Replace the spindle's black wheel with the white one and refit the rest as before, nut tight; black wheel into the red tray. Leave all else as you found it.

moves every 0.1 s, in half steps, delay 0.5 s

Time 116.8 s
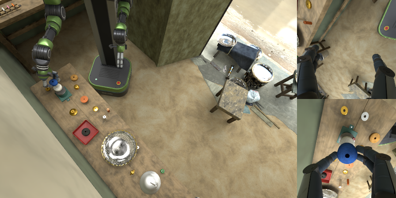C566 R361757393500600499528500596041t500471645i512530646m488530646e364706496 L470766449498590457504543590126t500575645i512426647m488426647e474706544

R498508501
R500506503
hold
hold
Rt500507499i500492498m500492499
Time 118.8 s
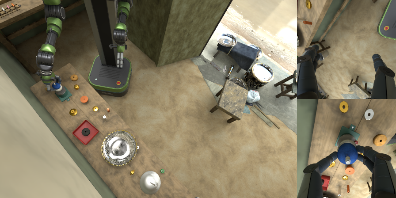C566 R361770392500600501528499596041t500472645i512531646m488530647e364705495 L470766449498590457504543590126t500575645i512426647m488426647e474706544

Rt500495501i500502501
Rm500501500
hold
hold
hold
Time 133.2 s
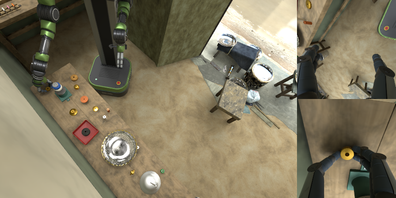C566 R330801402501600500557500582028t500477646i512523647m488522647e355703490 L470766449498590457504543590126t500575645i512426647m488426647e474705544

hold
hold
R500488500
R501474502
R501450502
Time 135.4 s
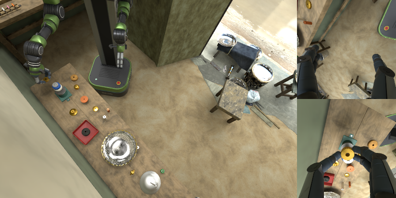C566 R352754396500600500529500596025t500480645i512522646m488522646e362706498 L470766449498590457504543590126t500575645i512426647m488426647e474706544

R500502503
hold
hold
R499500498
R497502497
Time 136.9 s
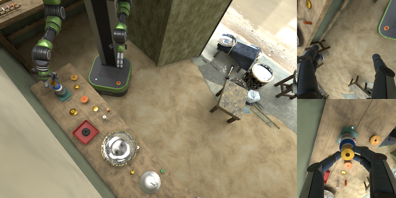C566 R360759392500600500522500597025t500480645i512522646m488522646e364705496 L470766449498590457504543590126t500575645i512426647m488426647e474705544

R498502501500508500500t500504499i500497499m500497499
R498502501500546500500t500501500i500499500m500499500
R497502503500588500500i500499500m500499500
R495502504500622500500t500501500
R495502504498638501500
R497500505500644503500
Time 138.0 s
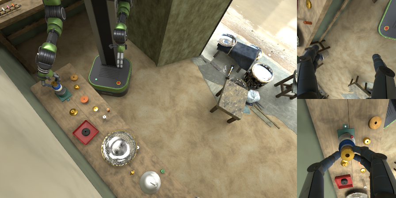C566 R360760393501600501578499562028t500478646i512523646m488523647e366704491 L470766449498590457504543590126t500575645i512426647m488426647e474706544

R501496504501598502500t500493499i500507500m500504499
R503496500501544502500t500492499i500508499m500505499
R504496499500472500500i500505500m500505500
R504496499499414498500t500497500i500501500m500502500
R503498503499378498500i500499500
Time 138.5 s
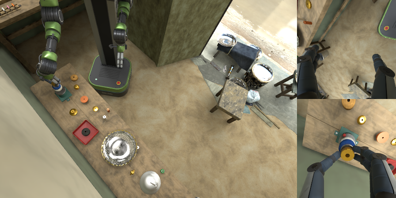C566 R360761393501600500594499466027t500478646i512522647m488523647e368694475 L470766449498590457504543590126t500575645i512426647m488426647e474705544

R500496503500362500500t500500501
R498498504498358501500i500499500
R497498503498358501500
R498498504498358501500
R497498503498358501500t500504500i500496500m500497500
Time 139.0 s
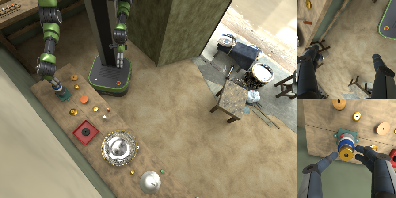C566 R361760393501600500593499463041t500470645i512529647m488528646e369691470 L470766449498590457504543590126t500575645i512426647m488426647e474705544

R498498504498358501500t500505500i500495500m500496500
R497498503496366501500t500505500m500496500
R497496500496404501500t500501500i500495500m500496500
R497498500496456501500m500496500
R498498501500526500500t500504499i500499500m500499500
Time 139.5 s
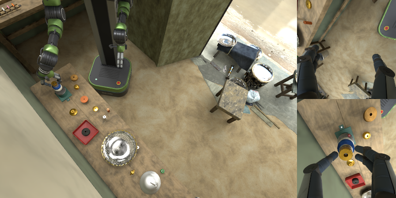C566 R361760393501600501582499557041t500470646i512528646m488528646e367702487 L470766449498590457504543590126t500575645i512426647m488426647e474705544

R500500503500584500500t500514496i500492498m500492498
R501498502500622500500t500525490i500484494m500484494
R501500502498638501500t500531485i500478491m500479492
R500498503498644501500t500525489i500484494m500485495
R501496504500646503500t500522491i500486495m500487496
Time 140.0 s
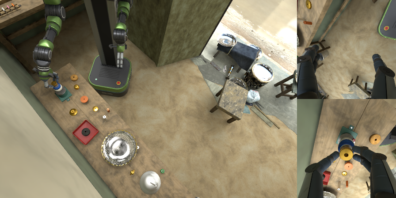C566 R361760393500600500526500597032t500474646i512522646m488523646e364706496 L470766449498590457504543590126t500575645i512426647m488426647e474705544

R501496504500646503500
R503496503501644502500i500485494m500486495
R503498503501644502500
R500496503501636502500t500517494i500488496m500489497
R500496503503598503500t500506498i500496499m500496499
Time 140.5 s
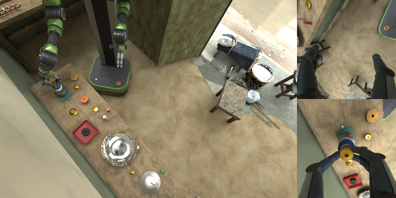C566 R361761393501600500584499554024t500478644i512519645m488519645e367702489 L470766449498590457504543590126t500575645i512426647m488426647e474705544

R500496503504546502500t500499500i500501500m500501500
R501498502503474500500t500498500i500502500m500502500
R500498503502416499500t500497500i500503500m500503500
R501498504500378500500t500497500i500504500m500504500
R500496506498362501500i500503500
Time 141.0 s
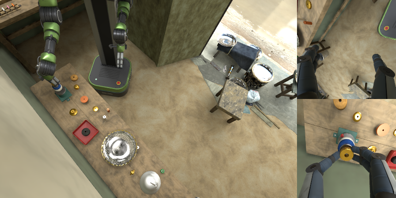C566 R361761393501600499591499458024t500478644i512519645m488520645e368692471 L470766449498590457504543590126t500575645i512426647m488426647e474705544

R500498506498358501500
R498498504498358501500i500502500m500502500
R497498503498358501500i500502500
R497498503498358501500t500503501i500497501m500498501
R497498503498358501500t500504501i500497501m500497501
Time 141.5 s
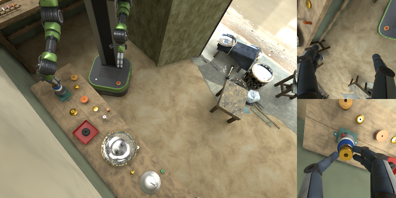C566 R361761393501600500598499481033t500473645i512523646m488524646e369693473 L470766449498590457504543590126t500575645i512426647m488426647e474705544

R498498501497366500500t500501501i500496501
R498498501496404501500t500501500i500500501m500501500
R498498501496456501500t500509497i500495498m500495498
R500498503498526501500t500521493i500486495m500486496
R501498502500584500500t500530486i500478491m500478492
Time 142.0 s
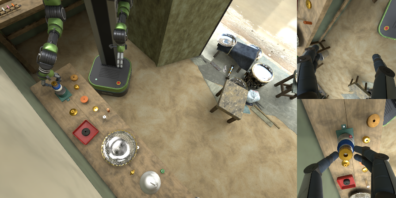C566 R361760393501600501569499572034t500473645i512524646m488525646e367703490 L470766449498590457504543590126t500575645i512426647m488426647e474705544

R500498503500622500500t500528487
R500498503500640500500t500527488i500482493m500483494
R501496504498646501500t500525490i500483494
R501496504500646503500t500524490m500484495
R500498503500646503500
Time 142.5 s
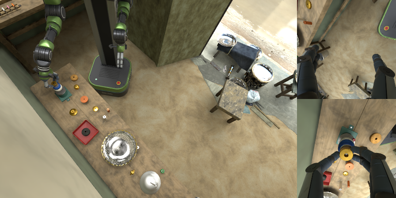C566 R361761393500600500534500594025t500477645i512519645m488519645e364706496 L470766449498590457504543590126t500575645i512426647m488426647e474706544

R501498502503646503500t500523491i500484495
R501496502503646503500m500485495
R500496503503638503500t500522491
R500496503503600503500i500485495
R500496503503558503500t500521492m500486495
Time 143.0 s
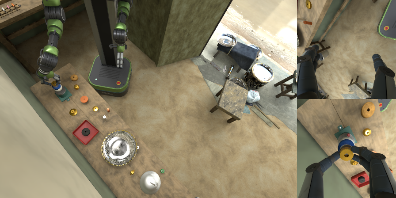C566 R361761393502600500596499527024t500478644i512519645m488519645e368701485 L470766449498590457504543590126t500575645i512426647m488426647e474705544

Ri500486495
Rt500520492
Rt500520493m500487496
hold
Rt500510497i500493498m500493498
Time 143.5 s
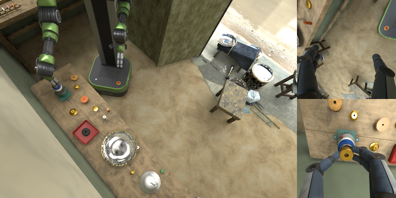C566 R361761393501600500581499442024t500478644i512519646m488519645e368690469 L470766449498590457504543590126t500575645i512426647m488426647e474705544

R500498503500498500500t500500499i500499500m500499500
R500498503498472501500t500499500i500501500m500501500
R500498503498430501500t500498500i500503500m500503500
R500498503498392501500t500497500i500504500m500504500
R500498503500368500500m500504500
R498498504500360500500t500498500
R498498504500358503500t500499500i500504500m500503500
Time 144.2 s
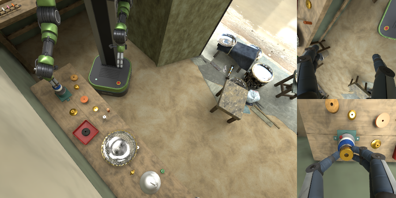C566 R361761393500600500578500437025t500477645i512519646m488520646e368688466 L470766449498590457504543590126t500575645i512426647m488426647e474705544

R498498504498358501500i500504500m500503500
R498498504498358501500
R498498504498358501500t500504501i500496501m500497501
R497498503497358500500i500496501
R497498500496382501500t500499500i500495500
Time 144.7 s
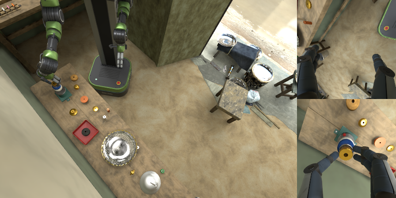C566 R361761393501600500600499501034t500472645i512523646m488524646e369697478 L470766449498590457504543590126t500575645i512426647m488426647e474705544

Rt500501500i500499500m500499500
R498498501498492501500t500509497i500494498m500495498
R500500503500558500500t500521493i500486495m500486495
R501500504500606500500t500529487i500478491m500478492
R501500504500632500500m500481493
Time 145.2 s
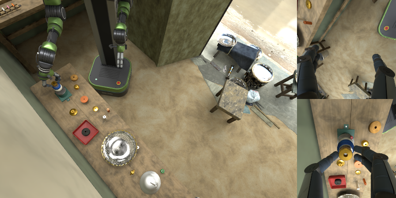C566 R361761393500600501561499579035t500473645i512525647m488526646e365705494 L470766449498590457504543590126t500575645i512426647m488426647e474705544

R501498504498642501500t500526489i500482494m500483494
R501498504500646503500t500525489m500484494
R501498504500646503500i500483494
R500498503501646502500t500524490
R500498503501644502500m500485495
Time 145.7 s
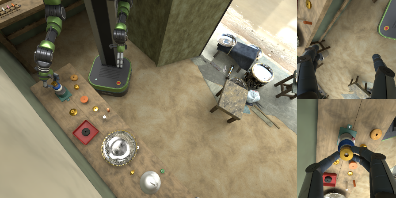C566 R361761393500600501549499587025t500477644i512519645m488519645e365705494 L470766449498590457504543590126t500575645i512426647m488426647e474706544

R500498503501644502500i500484494
R500498503503620503500t500512496i500492497m500492498
R500496503503576503500t500499500i500499500m500499500
R500498503503510503500t500498500i500501500m500501500
R500498503501444502500t500498500i500503500m500502500
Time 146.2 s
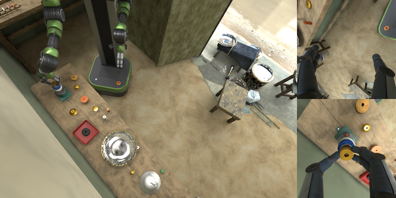C566 R361761393501600499600499506024t500478644i512519646m488519645e368698480 L470766449498590457504543590126t500575645i512426647m488426647e474705544

R501498504500396500500t500498500i500504500m500504500
R500498506500370500500t500498500
R498498504500360500500
R498498504500358503500
R497498503498356501500
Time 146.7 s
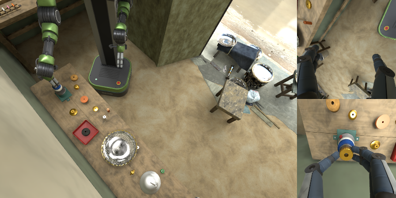C566 R361761393500600500581500441028t500475645i512520646m488520646e368689468 L470766449498590457504543590126t500575645i512426647m488426647e474705544

R498498504498358501500i500503500m500502500
R497498503498358501500t500503501i500497501m500497501
R498498501497358500500
R497498500496382501500t500499501
Rt500503499i500499499m500499499
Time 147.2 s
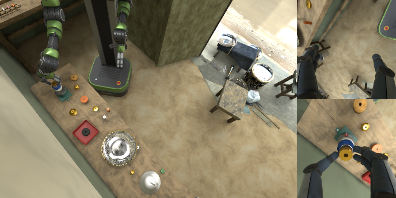C566 R361761393501600501598499520034t500472645i512523646m488524646e368699482 L470766450498590457504543590126t500575645i512426647m488426647e474705544

R498498501497492500500t500512496i500493497m500493497
R500498503500558500500t500525491i500483494m500483494
R500498503500606500500t500531486i500477491m500477491
R500498503500632500500
R500498503498642501500t500528487i500480492m500480492
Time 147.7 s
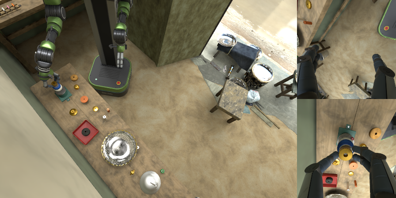C566 R361761393500600501537499593031t500473646i512521647m488522647e364705495 L470766449498590457504543590126t500575645i512426647m488426647e474705544

R500496503500646503500t500525489i500482493m500482493
R500496503500646503500t500524490i500483494m500483494
R500496503501646502500t500523491
R500496503501644502500m500484494
R500496503501644502500t500522491i500484494
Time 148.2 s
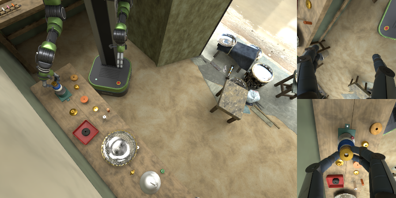C566 R361761393501600501557499582024t500477644i512518645m488518645e366704493 L470766449498590457504543590126t500575645i512426647m488426647e474705544

R500496503503620503500t500511496i500492497m500492497
R500496503503576503500t500501500i500499500m500499500
R500496503503510503500t500499500i500501500m500501500
R500498503501444502500t500498500i500503500m500503500
R501498504500394500500t500497500i500504500m500504500
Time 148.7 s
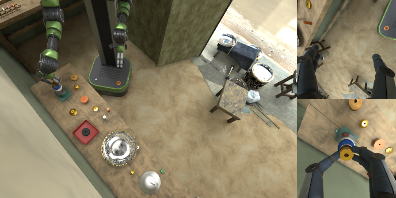C566 R361761393502600499599498486024t500477644i512519646m488519645e369696477 L470766449498590457504543590126t500575645i512426647m488426647e474705544

R500498506500368500500
R498498504500360500500t500498500
R498498504498358501500
R497498503498358501500t500500501i500503500m500503500
R498498504498358501500i500504500m500504500
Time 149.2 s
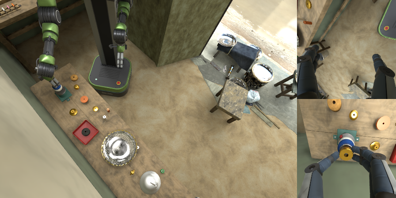C566 R361761393500600500582500443028t500475645i512520646m488520646e368690469 L470766449498590457504543590126t500575645i512426647m488426647e474705544

R498498504498358501500t500504501i500496501m500497501
R497498503498358501500t500505500i500496501m500497501
R497498500496382501500t500501500
Rt500504498i500499499m500499499
R500498500497492500500t500513495i500492497m500492497
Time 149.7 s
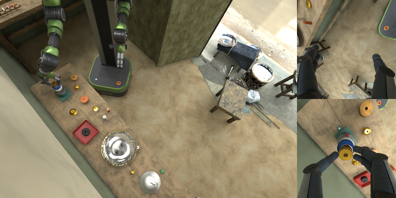C566 R361761393501600501595499530035t500472645i512524646m488524646e368701486 L470766450498590457504543590126t500575645i512426647m488426647e474705544

R500498503500558500500t500522491i500485494m500485494
R501498504500606500500t500530486i500479491m500479492
R501498504500632500500i500480492
R501496504498642501500t500529487i500480492m500480493
R501496504500646503500
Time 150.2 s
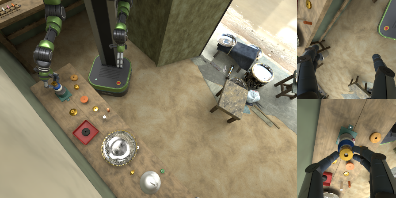C566 R361761393500600500528500596031t500474646i512522647m488523647e364706496 L470766449498590457504543590126t500575645i512426647m488426647e474705544

R503496503500646503500
R501496502501646502500
R501496502501646502500
R501496502503646503500
R500496503503622503500
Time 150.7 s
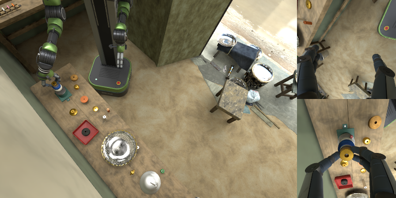C566 R361761393501600500578499562024t500478644i512518645m488519645e366703490 L470766449498590457504543590126t500575645i512426647m488426647e474705544

R500496503503578503500
hold
Rt500527488i500481493m500481493
R500496503501504502500
hold
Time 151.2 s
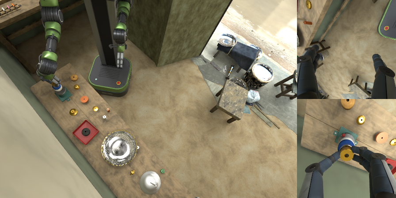C566 R361761393502600499594498467024t500478644i512518645m488519645e368693473 L470766449498590457504543590126t500575645i512426647m488426647e474705544

hold
R501496502t500520492i500486495m500486495
R501496502500490500500t500507498i500495499m500495499
R501496502500452500500t500499500i500501500m500501500
R501496502500410500500t500498500i500502500m500502500
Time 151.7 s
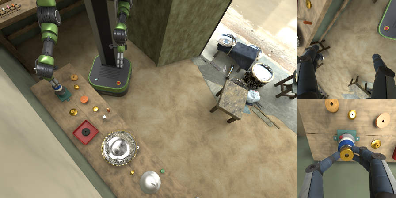C566 R361761393500600500578500437024t500478644i512519645m488519645e368689467 L470766449498590457504543590126t500575645i512426647m488426647e474705544

R500498503498376501500t500498500i500503500m500504500
R500498503498362501500t500498500i500503500
R500498506498358501500
R498498504500358503500t500499499
R498498504498358501500
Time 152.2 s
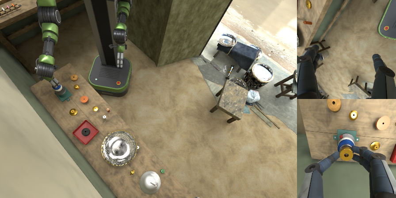C566 R361761393501600500585499448027t500476644i512520646m488520646e368689468 L470766449498590457504543590126t500575645i512426647m488426647e474705544

R497498503498358501500t500498501i500497501m500498501
R497498503498358501500t500502501i500499500m500499500
R497498503497366500500t500512498i500491498m500491498
R497498500496404501500t500524492i500483494m500483494
R498498501497456500500t500530487i500478492m500478492
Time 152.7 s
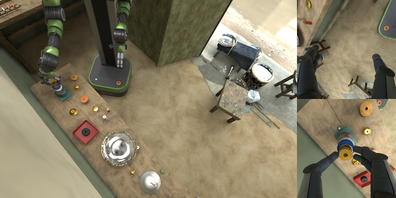C566 R361761393501600501592499540034t500473644i512523646m488524646e368700484 L470766449498590457504543590126t500575645i512426647m488426647e474705544

R500498503498528501500i500480492
R501498504500584500500t500528488i500478492m500478492
R500498503500622500500m500479492
R501498502498638501500
R500498503498644501500t500527488i500480492m500480492
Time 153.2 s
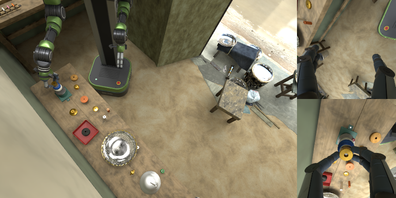C566 R361761393500600501531499595026t500476644i512519645m488519645e364706496 L470766449498590457504543590126t500575645i512426647m488426647e474705544

R500498503500646503500
R500498503500646503500t500525489i500481492m500482493
R500498503501646504500i500482493
R500498503503644503500t500525490
R500498503501636502500t500519493i500486495m500486495
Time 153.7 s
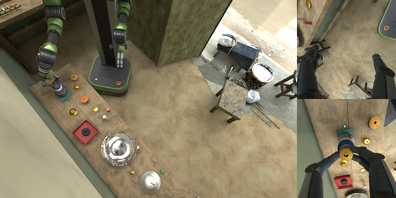C566 R361761393501600501578499562024t500477644i512518645m488518645e366704491 L470766449498590457504543590126t500575645i512426647m488426647e474705544

R498498504501596502500t500507498i500495499m500495499
R498498504501544502500t500499500i500501500m500501500
R500498503501472502500t500498500i500502500m500502500
R500498503500416500500t500497500i500503500m500503500
R500498503500378500500t500497500i500503500m500503500
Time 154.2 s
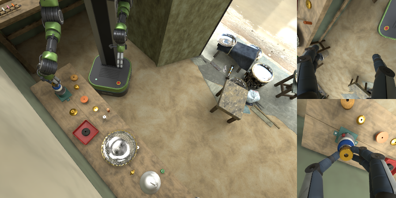C566 R361761393501600500594499466024t500477644i512518645m488518645e369694474 L470766449498590457504543590126t500575645i512426647m488426647e474705544

R497498503500362500500
R498498504498358501500
R498498504498358501500i500504500m500503500
R500498503498358501500t500500501i500505501m500504501
R497498503498358501500t500502501i500497501m500498501
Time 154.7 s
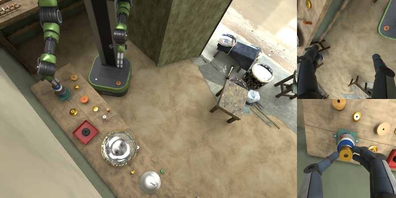C566 R361761393501600500593499462031t500473644i512521646m488521646e369691470 L470766449498590457504543590126t500575645i512426647m488426647e474705544

R497498503498358501500t500503501i500496501
R496498501496366501500t500504500i500495500
R497496500496404501500t500503499i500499499m500499499
R497496500496456501500t500512496i500492497m500492497
R500498503498526501500t500522491i500484494m500484494
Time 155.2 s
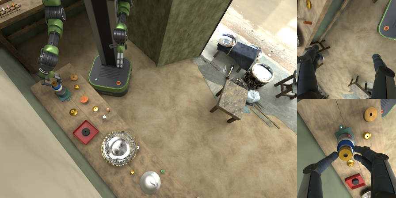C566 R361761393501600501582498557037t500472645i512526646m488525646e367702487 L470766449498590457504543590126t500575645i512426647m488426647e474705544

R501500504500584500500t500528487i500479491m500479492
R503498503500622500500i500481492
R501498502500640500500t500528487i500479492m500479492
R500498503498644501500
R500496503500646503500
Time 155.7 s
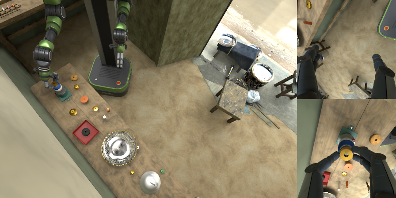C566 R361761393500600500527500596027t500476644i512520646m488520645e364706496 L470766449498590457504543590126t500575645i512426647m488426647e474705544

R500496503500646503500
R501498502500646503500
R500498503501644502500
R500496503503636503500t500521492i500485495m500485495
R500496503503598503500t500507498i500495499m500495499
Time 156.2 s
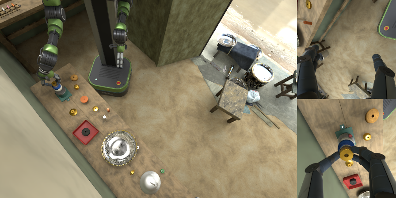C566 R361761393501600500589499545024t500477644i512518645m488519645e367702488 L470766449498590457504543590126t500575645i512426647m488426647e474705544

R500496503503546503500t500499500i500501500m500501500
R500498503501476502500t500498500i500502500m500502500
R500498503500418500500t500498500i500503500m500503500
R498498504500380500500t500498500i500503500m500503500
R498498504498362501500
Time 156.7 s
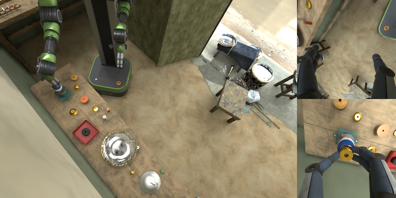C566 R361761393501600499591498458024t500477644i512518645m488519645e368692471 L470766449498590457504543590126t500575645i512426647m488426647e474705544

R498498504500358503500
R498498504500358503500i500504500m500503500
R500498503498358501500
R498498504498358501500t500502501i500497501m500498501
R497498503497358500500i500496501
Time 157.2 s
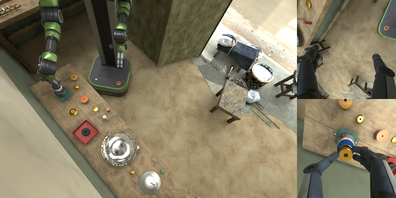C566 R361761393501600500598499481032t500473644i512522646m488522646e369693473 L470766449498590457504543590126t500575645i512426647m488426647e474705544

R497498503497366500500t500498501
R497498500497404500500t500502500i500499500m500499500
R497496500496456501500t500512496i500493497m500493497
R498498501498526501500t500525491i500483494m500483494
R500498503500584500500t500531486i500477490m500477491
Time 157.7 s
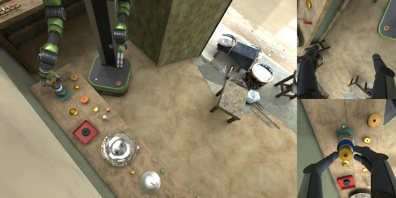C566 R361761393500600501569499572034t500473645i512524646m488524646e367703490 L470766449498590457504543590126t500575645i512426647m488426647e474705544

R500498503500622500500t500529487
R501498504498640501500
R500498503500644503500t500527488i500480492m500481493
R500496503500646503500
R500496503501646502500t500526489
